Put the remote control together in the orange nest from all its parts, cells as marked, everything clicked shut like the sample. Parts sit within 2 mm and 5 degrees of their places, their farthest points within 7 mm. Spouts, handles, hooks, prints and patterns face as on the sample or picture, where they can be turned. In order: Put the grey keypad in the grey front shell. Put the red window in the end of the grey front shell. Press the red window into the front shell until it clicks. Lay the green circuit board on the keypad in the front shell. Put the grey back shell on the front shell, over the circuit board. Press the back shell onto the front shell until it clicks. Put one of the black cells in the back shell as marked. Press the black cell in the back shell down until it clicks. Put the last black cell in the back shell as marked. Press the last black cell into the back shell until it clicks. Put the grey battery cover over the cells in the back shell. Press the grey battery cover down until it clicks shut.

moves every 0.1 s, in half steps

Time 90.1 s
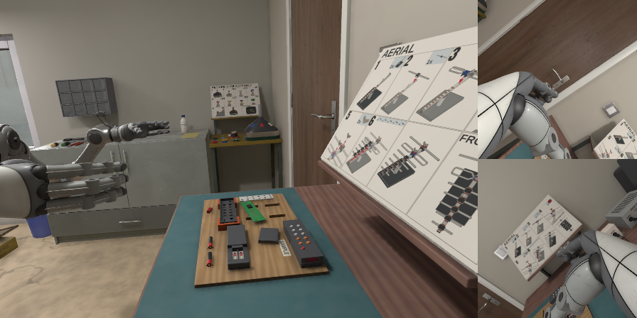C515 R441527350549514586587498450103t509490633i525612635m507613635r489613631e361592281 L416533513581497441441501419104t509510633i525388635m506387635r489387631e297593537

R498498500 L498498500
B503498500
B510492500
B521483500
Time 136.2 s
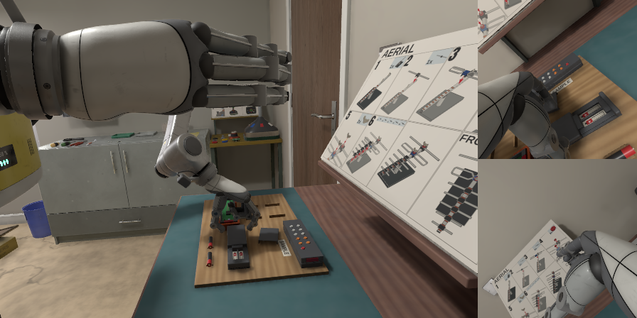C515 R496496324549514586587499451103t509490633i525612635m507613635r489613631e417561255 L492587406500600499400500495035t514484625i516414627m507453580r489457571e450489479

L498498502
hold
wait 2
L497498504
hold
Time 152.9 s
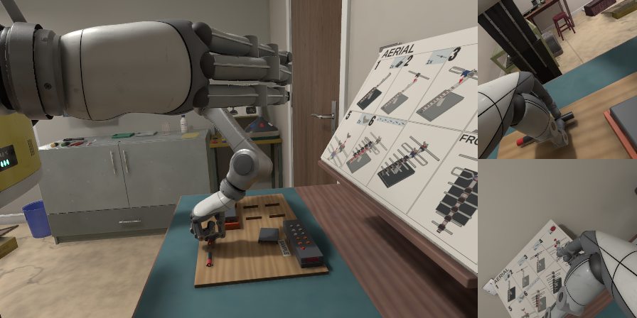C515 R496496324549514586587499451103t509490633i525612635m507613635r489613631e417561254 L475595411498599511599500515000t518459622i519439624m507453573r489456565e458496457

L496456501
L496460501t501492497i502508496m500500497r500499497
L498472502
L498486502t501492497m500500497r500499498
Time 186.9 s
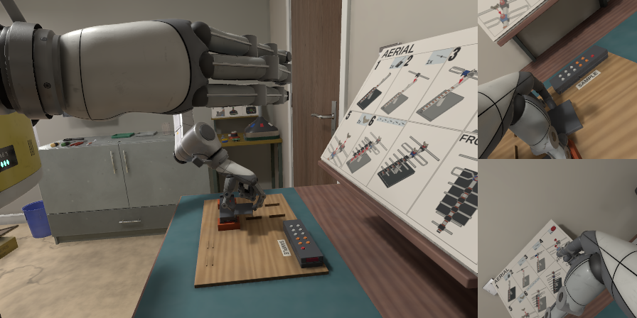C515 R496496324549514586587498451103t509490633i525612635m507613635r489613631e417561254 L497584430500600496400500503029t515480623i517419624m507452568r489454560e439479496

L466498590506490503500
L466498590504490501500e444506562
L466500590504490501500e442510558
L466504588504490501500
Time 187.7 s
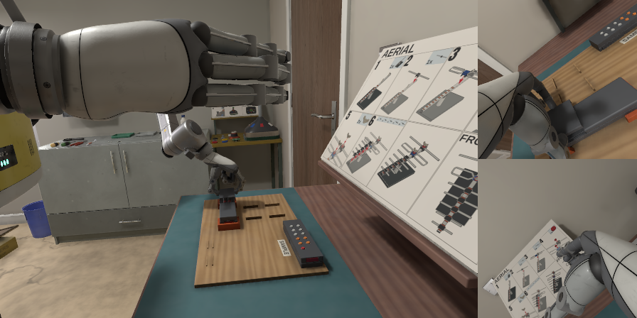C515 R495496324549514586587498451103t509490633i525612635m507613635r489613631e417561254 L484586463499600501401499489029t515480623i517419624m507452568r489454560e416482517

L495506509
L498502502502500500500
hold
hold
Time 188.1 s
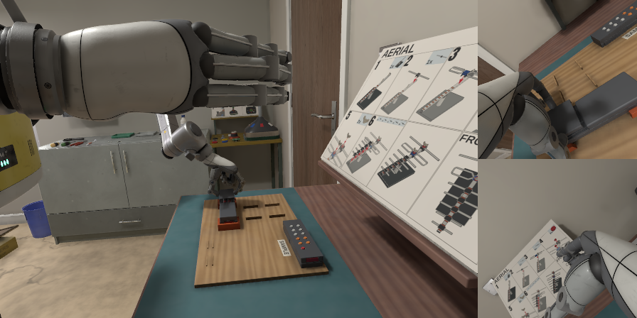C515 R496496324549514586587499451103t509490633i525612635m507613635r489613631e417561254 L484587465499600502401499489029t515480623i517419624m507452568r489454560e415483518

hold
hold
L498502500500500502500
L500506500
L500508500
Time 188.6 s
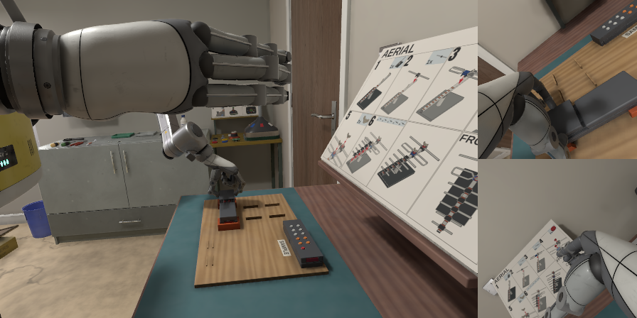C515 R496496324549514586587498451103t509490633i525612635m507613635r489613631e417561254 L484588465498600502401498489029t515480623i517419624m507452568r489454560e416483517

L498506498
hold
L498500500498500500500
L498504502488500500500
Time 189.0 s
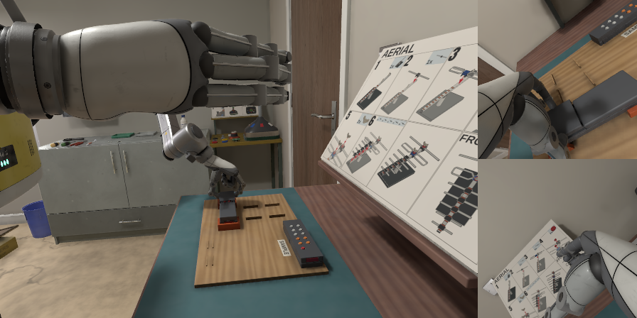C515 R496496324549514586587498451103t509490633i525612635m507613635r489613631e417561254 L484589464498600500401498489029t515480623i517419624m507452568r489454560e416484517

L497508504480500499500
L497510506484500500500
L495510503t501494499i501505499
L498506500t500498500i500502500
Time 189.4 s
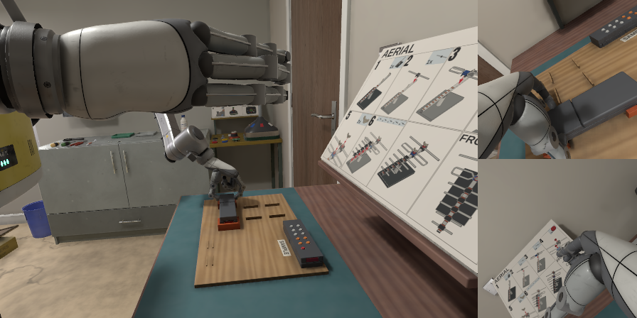C515 R495496325549514586587498451103t509490633i525612635m507613635r489613631e417561254 L484591464498600491401497490030t515481623i517419624m507452568r489454560e412487520

Lt500500501i500499500
Lt500501501
Lt500501502i500499500
Li500499500
Lt500502503i500498502
Li500497502
Li500498502m500500501r500501501
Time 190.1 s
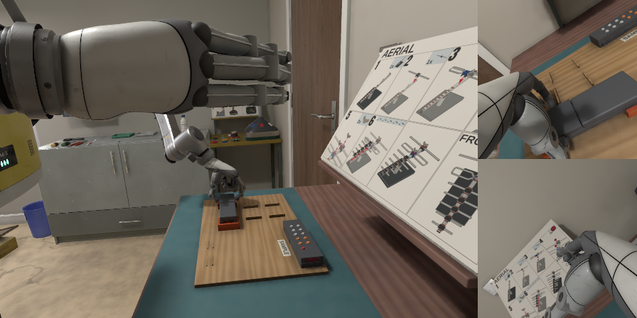C515 R496496324549514586587498451103t509490633i525612635m507613635r489613631e417561254 L484591464498600491401497490035t514484627i516415626m507452568r489454560e412488520

Lt500500499i500499501m500501506r500502505
L498494500m500502508r500503507
L498480500m500502508r500502507
L498468502m500500506r500501506
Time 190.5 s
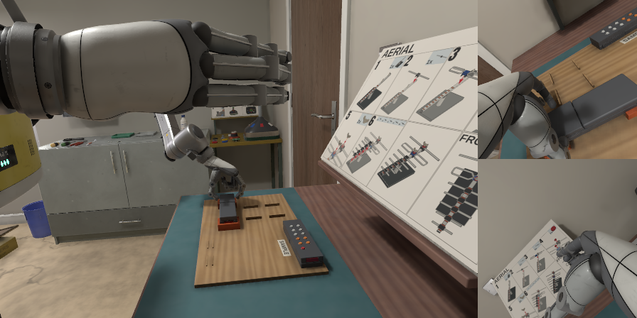C515 R496496324549514586587498451103t509490633i525612635m507613635r489613631e417561254 L484589464498600491401497490034t514484625i516414626m507454576r489457568e412487520

L497472504499500496500m500499504r500500504
L495482505497502493500t500499498i500502498m500499503
L495492505t501496497i500506497
L497496504498500498500t502492497i501508498
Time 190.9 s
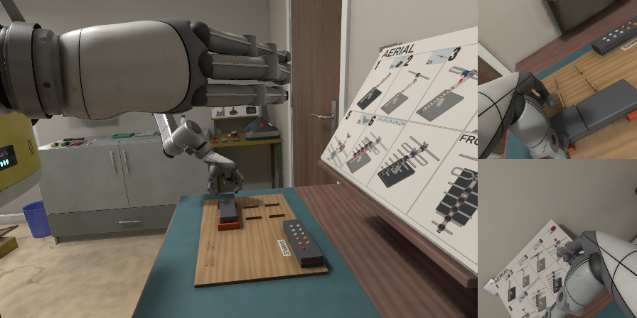C515 R495496324549514586587498451103t509490633i525612635m507613635r489613631e417561254 L484585465501599490400500491030t514481623i516418624m507453580r489457571e408485522

Lt502490498i501510499
Li501510500
Lt501495500i501505500
Lt501496500i501504500
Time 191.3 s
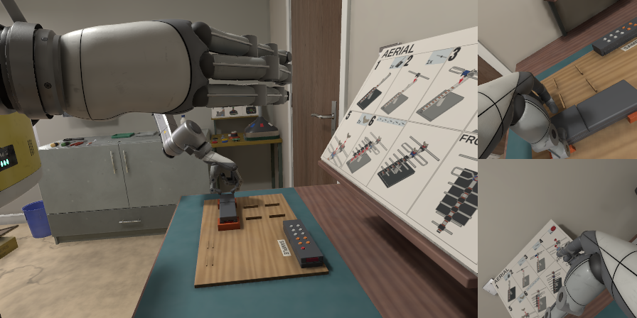C515 R496496324549514586587498451103t509490633i525612635m507613635r489613631e417561254 L484585465501599489400500490016t516472622i518428624m507453580r489457571e408485522

Li500502500
Lt499500500
L498500500t500497499i500505498m500500499r500500499
L498510502t500501500i500501500m499500500r500500501e509504495
L498520502t500496499i500503499m500500499r500500499
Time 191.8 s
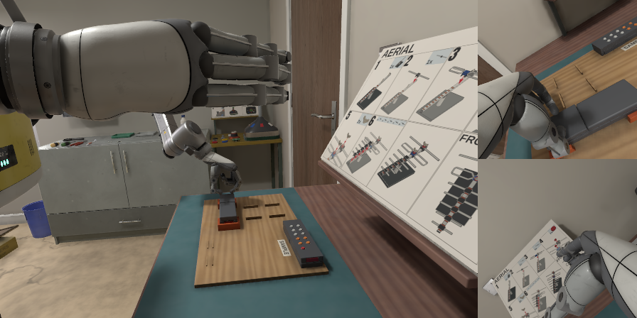C515 R496496324549514586587498451103t509490633i525612635m507613635r489613631e417561254 L484586465501599489400500490011t516470622i518432623m507453580r489457571e409486522

L498520502t500499501i500498501m500500501r500500501
L498518500
L498516500
L496520499
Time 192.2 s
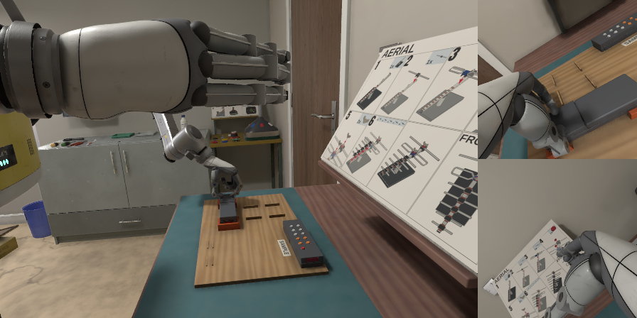C515 R495496324549514586587498451103t509490633i525612635m507613635r489613631e417561254 L484589465502599489400501490010t517468621i519432622m507453580r489457571e409488522

L496526499i499497502
L498530500
L498530500t500499501i500500501
L496530499t500495500i500503500m500500497r500499497
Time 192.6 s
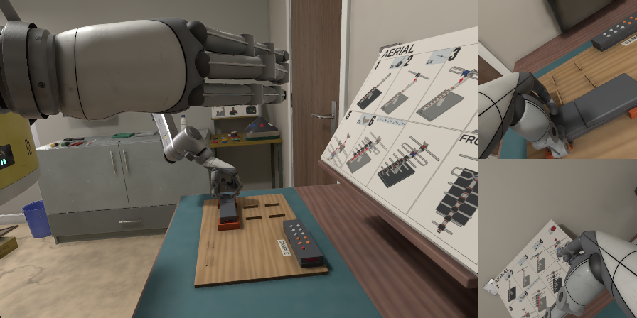C515 R495496324549514586587498451103t509490633i525612635m507613635r489613631e417561255 L484590465502599489400501490011t517469620i519432621m507453580r489457572e409489522

Lt500490499i501508498r500500497
L496526499t501486498i502511497m500500496r500500497
L496514499t501486499m500500497r500500497
L502498500t500489500i500504500m500500497r500500497
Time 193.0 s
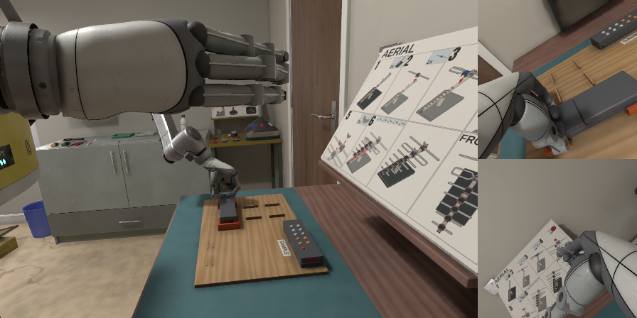C515 R495496324549514586587498451103t509490633i525612635m507613635r489613631e417561255 L483591465501599489400500490000t518462618i520442618m507453576r489456568e409489522

L504486501t499507503i498488505m500500502r500500504
L498476500t498513504m500499504
L493468505t498510503r500500504e494472501
L492468511i499497501m500500502
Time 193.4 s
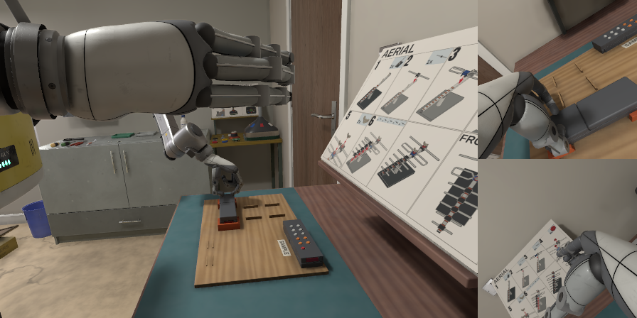C515 R496496324549514586587498451103t509490633i525612635m507613635r489613631e417561254 L484587466501599489400500490012t517469622i518431623m507452579r489457571e408486522

L495478509m500501502
L499490506
hold
hold
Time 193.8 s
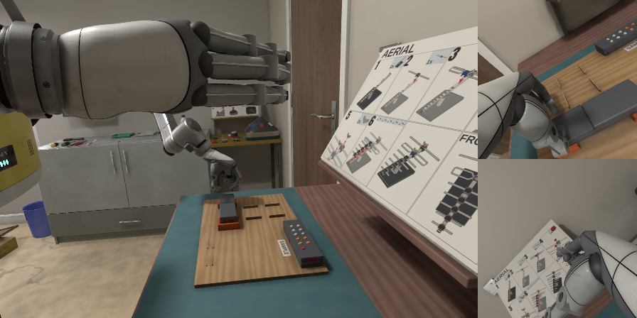C515 R496496324549514586587498451103t509490633i525612635m507613635r489613631e417561254 L484584467501599489400500490012t516469622i518430624m507453580r489457571e407483522

hold
hold
L496476499500498498500t500501500i500498500
L498452500499496494500t499505500i499494500
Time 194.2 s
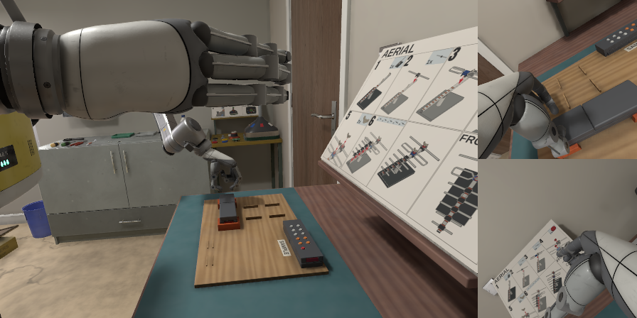C515 R496496324549514586587498451103t509490633i525612635m507613635r489613631e417561254 L484582467502599489401501490012t516469622i518430624m507453580r489457571e406482523

L500432502497488483500t499508500i499491500
L500424502496480471500t498511500i498490500e458500520
L502430502498476461500t498511503i499490503e467516517
L504444503499474455500t497512506i499490506e482532511
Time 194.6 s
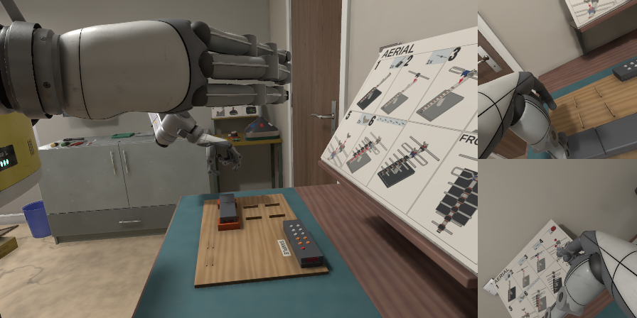C515 R495496324549514586587498451103t509490633i525612635m507613635r489613631e417561254 L485567468523597489405520477029t515480623i516418624m507453580r489457571e398481526

L506456503499472453500t497512509i500489509
L506466501503472454500t498509508i501496507
L506474499507472455500t499504504i501496504
L505478497509472453500t500502501
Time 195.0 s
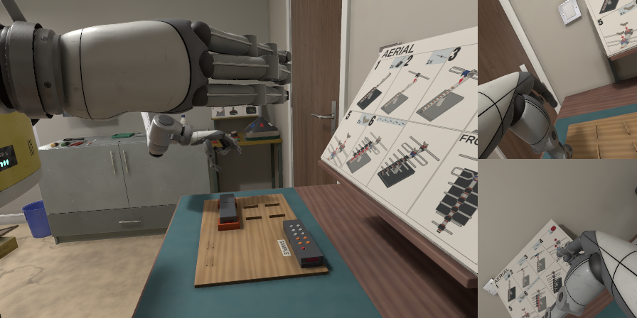C515 R496496324549514586587498451103t509490633i525612635m507613635r489613631e417561254 L488558469555584500423550460045t512492633i517409634m507453580r489457571e400492526

L505482495510474459500t500502500e555562474
L503488496509480467500t500499500e551548471
L503494496508486475500t500499500e536540479
L500498498506490485500
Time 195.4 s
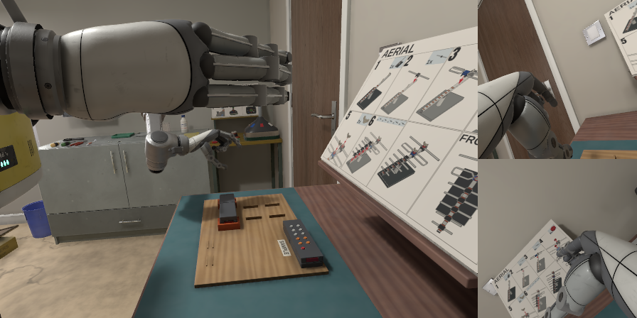C515 R496496324549514586587499451103t509490633i525612635m507613635r489613631e417561254 L490554469573567515445570454046t512492633i517407634m507453580r489457571e409502522

L498498500503494492500
hold
L498500500
hold
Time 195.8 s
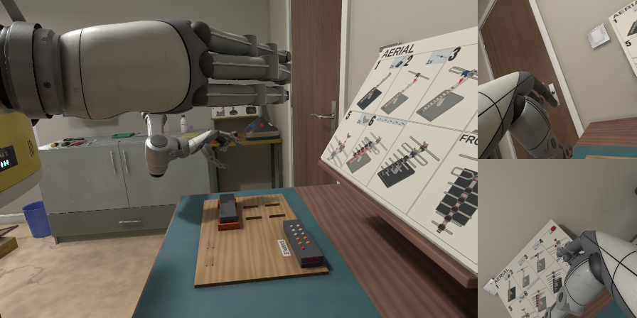C515 R496496324549514586587498451103t509490633i525612635m507613635r489613631e417561254 L490554469575564518449572453046t512492633i517407634m507453580r489457571e410505521

hold
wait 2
L500498500
hold
hold
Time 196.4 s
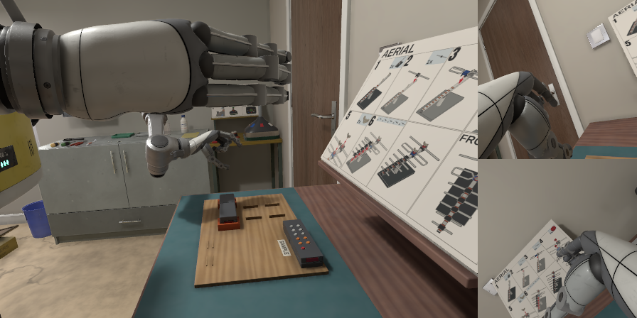C515 R496496324549514586587498451103t509490633i525612635m507613635r489613631e417561254 L491554469575564518449572453046t512492633i517407634m507453580r489457571e410505521

hold
hold
hold
hold
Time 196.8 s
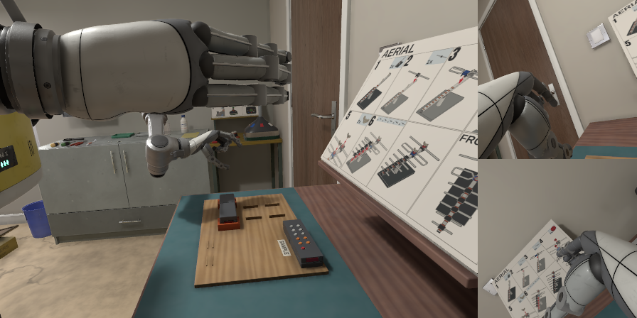C515 R496496324549514586587498451103t509490633i525612635m507613635r489613631e417561254 L491554469575564518449572453046t512492633i517407634m507453580r489457571e410505521

hold
hold
hold
hold
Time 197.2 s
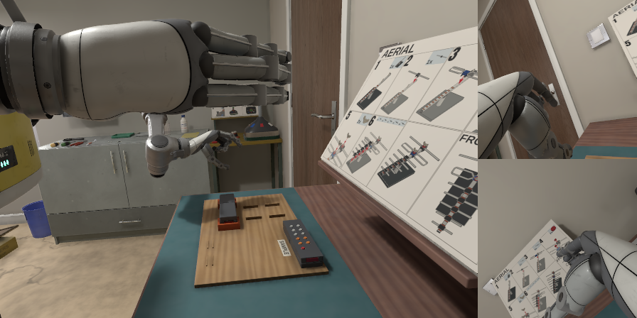C515 R496496324549514586587498451103t509490633i525612635m507613635r489613631e417561254 L491554469575564518449572453046t512492633i517407634m507453580r489457571e410505521

done
